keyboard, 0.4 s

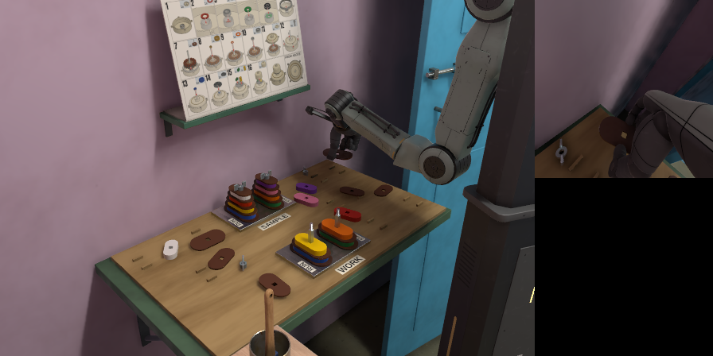R 221 694 1486, -14 99 10, 56 0 83, 25, tips 22 24 130, 22 86 130, 8 52 78, -13 50 70. Base. Camera 777, -1 46 89, 100 2 0

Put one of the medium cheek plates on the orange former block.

> a7 r39 s59 q26 x14 middle 0 2 -1 ring 0 1 -1
